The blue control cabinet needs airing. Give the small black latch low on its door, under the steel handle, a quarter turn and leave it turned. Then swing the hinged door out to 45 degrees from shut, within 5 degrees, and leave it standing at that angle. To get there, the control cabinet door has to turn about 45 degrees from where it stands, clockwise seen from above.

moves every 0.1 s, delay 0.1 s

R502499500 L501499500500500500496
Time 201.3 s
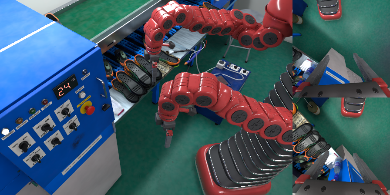C551 R507691442500600500511500401080e551629464 L517692358500600500511500401080e565630348

L495501504503498502500
L486504510508496505491
L476507517513494508500
L468510522517492511495
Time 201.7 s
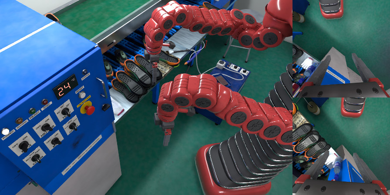C551 R507691442500600500511500401080e551629464 L513693361496600506514506401071e564631346

L464512525520491512500
L462511525521490513495
L462510526522490514500
L463509525522489514495
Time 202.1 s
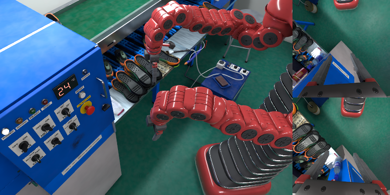C551 R507691442500600500511500401080e551629464 L502697368484595525522529407061e562640343

L463507524522489515500
L465506524522489514495
L466505523522489515500
L468504522523489515495
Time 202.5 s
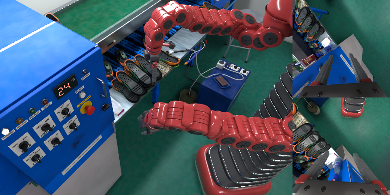C551 R507691442500600500511500401080e551629464 L490699376466582545526554420046e561653341

L468503521523489515500
L470502519523489515495
L470502519522489514500
L472501518522489514495
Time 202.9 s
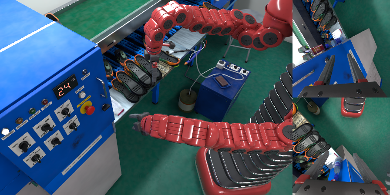C551 R507691442500600500511500401080e551629464 L480701383450564558525575438036e563667342

L473499517522489514500
L475498515522489515496
L476498514522489515500
L477496513523488515500
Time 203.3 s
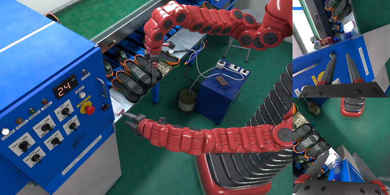C551 R507691442500600500511500401080e551629464 L473700387437545563520588457032e565680345

L479497513523489514500
L480495511522488514500
L482495510522489514500
L484494508521489513500
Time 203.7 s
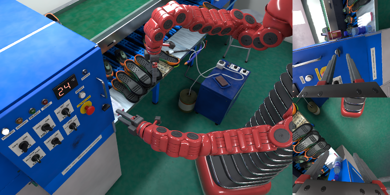C551 R507691442500600500511500401080e551629464 L466700391426521564511597480032e567691350

L487494506518490512500
L490495504514492509500
L494498502510494506500
hold
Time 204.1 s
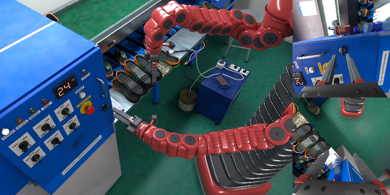C551 R507691442500600500511500401080e551629464 L462699393420503559502600497032e567699354

hold
hold
hold
hold
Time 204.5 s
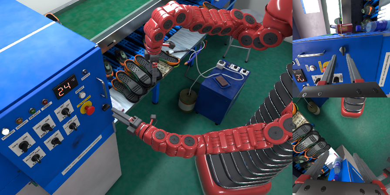C551 R507691442500600500511500401080e551629464 L462699393419500558500600500032e568700355

hold
hold
L503497500
L504496500
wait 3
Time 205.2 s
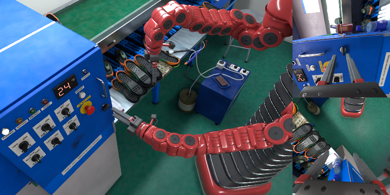C551 R507691442500600500511500401080e551629464 L462698393419500558500600500032e568700355

hold
L493502509500500501500
L484505517500499501496
L478506521
L478505519500499500494
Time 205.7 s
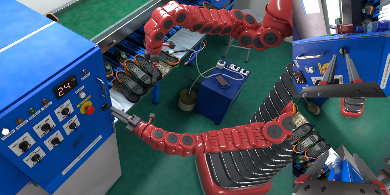C551 R507691442500600500511500401080e551629464 L458700397419499558499600500028e565699356

R501499501 L482501515
L486499510
L492497506
hold
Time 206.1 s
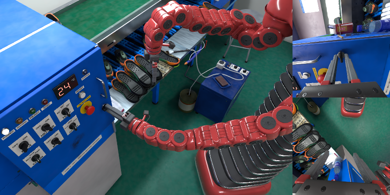C551 R507691442500600500512500401080e551629464 L453701401419499558499600500022e559695359

L499497501500499500500
R501499499 L501498500500499500478
hold
hold
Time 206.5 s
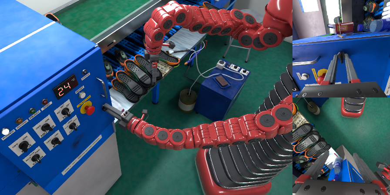C551 R507691442500600500511500401080e551629464 L452701401418499557499600500009e559695359

L503498500
hold
R502499500
hold
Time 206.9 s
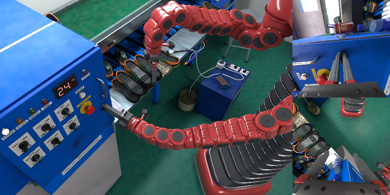C551 R507692442500600500512500401080e551629464 L452701401418500557500600500009e559695359

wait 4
L504496500
hold
hold
R502498500
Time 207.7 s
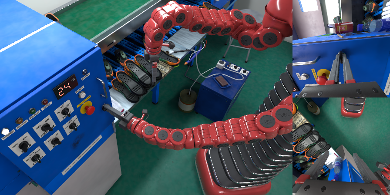C551 R507692442500600500511500401080e551629464 L452701401418500557500600500009e559695359

hold
hold
hold
L503496500482500513500
L504496500464500526500
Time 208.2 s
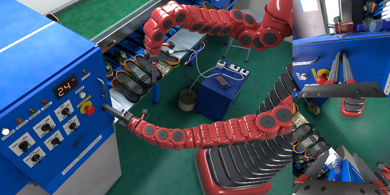C551 R507691442500600500511500401080e551629464 L452701401418500557495600493009e559695360

L504496500448500536500
L503496501441500541500
R503498500 L503496501438500542500
L503496500436499542500
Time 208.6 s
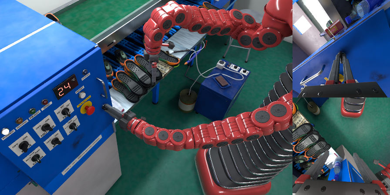C551 R507692442500600500512500401080e551629464 L452701401419498558457569442009e559698361

L503496500436499542500
R503498500 L503496500439499540500
L503496500454499530500
hold
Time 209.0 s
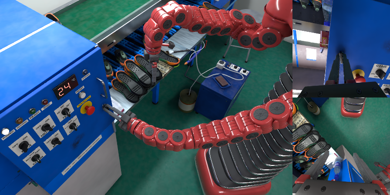C551 R507691442500600500511500401080e551629464 L453701400419499559441506420009e559697361

R502499500
L502496502495498503500
R502499501
hold
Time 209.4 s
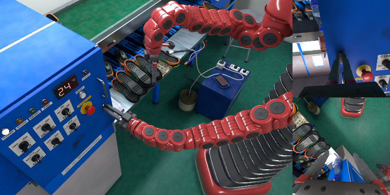C551 R507692442500600500511500401080e551629464 L453701400419499559441500419009e559697361

hold
L503496501498499501519
hold
hold
hold
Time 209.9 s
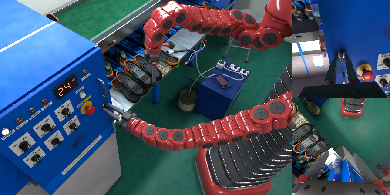C551 R507691443500600500511500401080e551629464 L453700401419499559441498419028e559697362

L501499498500499499503
L506495495498498495500
L513490491496497491503
L518482489492495486500
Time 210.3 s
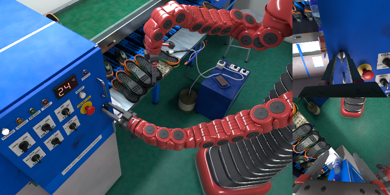C551 R507692442500600500511500401080e551629464 L454699400418504558442499418034e560698362

L520473489490494483500e510474501
L517462492489493480500e504451506
L513455494489493479500
L507449495489492478500
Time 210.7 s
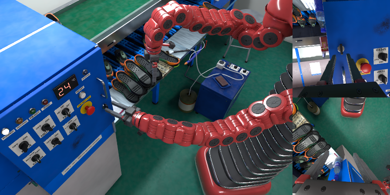C551 R507691442500600500511500401080e551629464 L458692397418522552446500416034e563688362

L503448496489491478500
L498453499489491477500e477407543
L495459502490491476494e471405545
L492468505490492477500e471406538
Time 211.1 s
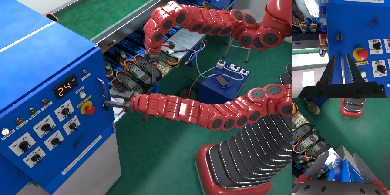C551 R507691442500600500512500401080e551629464 L458678396421545541454500411034e557663373

Re498500498 L491475506491494480500e474411530
L494482504492496486500e482430518
L499489502494498492500
hold
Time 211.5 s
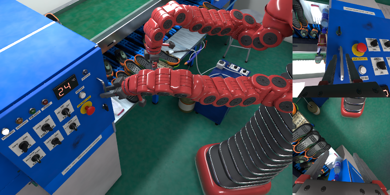C551 R507692443500600500511500401080e551629464 L455671398430564532460501408028e551641380

R502498499 L503497500498500498472
hold
hold
L502499502500500500500
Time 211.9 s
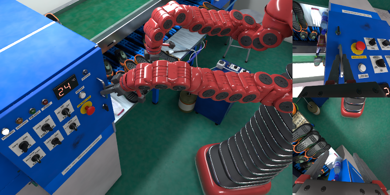C551 R507691442500600500512500401080e551629464 L455670398431565530460500408009e551639381

hold
L502499501
R501499500
hold
hold
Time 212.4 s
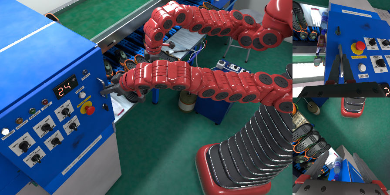C551 R507691443500600500511500401080e551629464 L455670398430565530460500408009e551639381

hold
L509499495
L516499487501501500500
L526499476501502500500
L534499468501503499500
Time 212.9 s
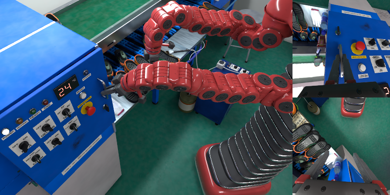C551 R507692442500600500511500401080e551629464 L458670395431565531459499409010e553644378

L538499459501504499500
L541499452501504499500
L540499447501504499500
L539499444500504499500e521505452
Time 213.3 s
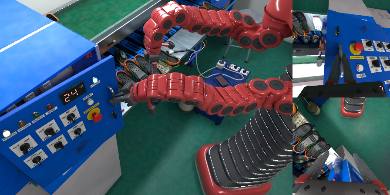C551 R507691442500600500511500401080e551629464 L468670383431565534455499410010e558651365

L537499441500504499500e520499454
L534499439500504499500e518496455
L531499437500503499500
L528499435500503499500
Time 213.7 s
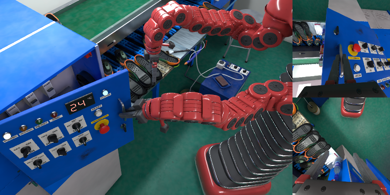C551 R507692442500600500511500401080e551629464 L479670363434565537450499413010e565651350

L524499434501503499500
L521499433501503499500
L517499436500503499500
L513499441500503499500
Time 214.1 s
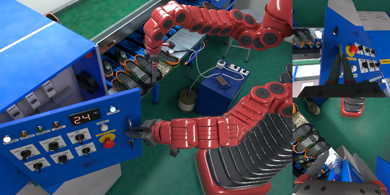C551 R507691442500600500511500401080e551629464 L484670345435565540447500415010e568648336

L509499451500502499500
L507499462500501499500
L505499477
hold
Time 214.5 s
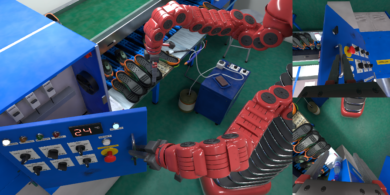C551 R507691442500600500511500401080e551629464 L486670331437565542444500417010e568644327

R502499501
hold
hold
hold
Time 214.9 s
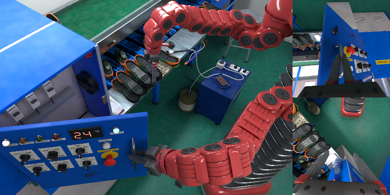C551 R507692442500600500511500401080e551629464 L487670329437565542444499417009e568644326

L503499499500499499515
hold
hold
hold
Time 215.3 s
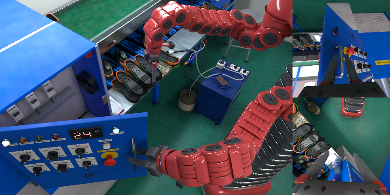C551 R507691442500600500511500401080e551629464 L487670329437565542445500417024e569644326

R501499500 L502498500
L509497495
L520496489500500500514
L534494483
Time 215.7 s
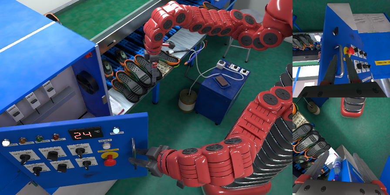C551 R507691442500600500511500401080e551629464 L489670327437566541445500416038e570644325

L542493480
L535495485e521506485
L522496491e512508484
R501499501 Le506511483
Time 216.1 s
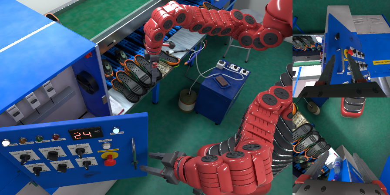C551 R507691442500600500511500401080e551629464 L499668322436565541445499416038e577645321

Le503513481
L503500501e502514481
Le501513482
Le501513482
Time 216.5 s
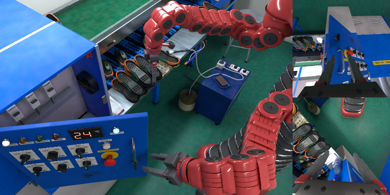C551 R507691442500600500511500401080e551629464 L500668322437566541445500416038e578649316

Le500511483
Le500509485
Le499509485
hold
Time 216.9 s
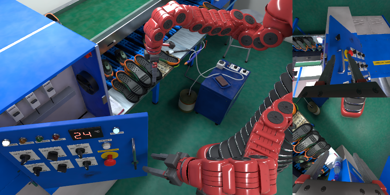C551 R507691442500600500511500401080e551629464 L500668322437566541445500416038e578652311

Le498506491
hold
Le499504492
L501498501
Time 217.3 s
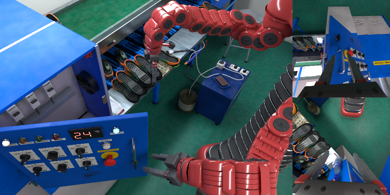C551 R507691442500600500511500401080e551629464 L500668322437566541445500417038e578654308

hold
hold
Re498498498 Le502498496
hold
